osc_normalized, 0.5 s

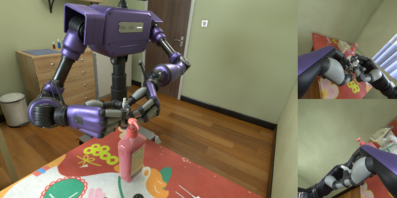R 592 -534 191, 28 96 -5, 96 -27 9, 5, tips 29 59 195, 31 102 198, 11 79 109, -18 75 98, -39 73 89. L 590 -537 145, -25 -89 -39, -96 27 0, 29, tips 26 -54 217, 41 -108 219, 11 -111 220, -18 -75 98, -39 -73 89. Camera 1062 -1044 553, -51 75 -42, 81 59 6

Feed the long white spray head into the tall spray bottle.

[0.012, -0.003, -0.027, 0.010, -0.007, 0.012, 1.00, 0.000, 0.000, 0.000, 0.000, 0.000, 0.000, 0.000, 0.000, 0.000, 0.000, 0.000, 0.000, 0.000, 0.000, 0.000, 0.000, 0.000, 0.000, 0.000, 0.000, 0.000, 0.83, 0.000, 0.000, 0.000, 0.000, 0.000, 0.000, 0.000, 0.000, 0.000, 0.000, 0.000, 0.000, 0.000, 0.000, 0.000]
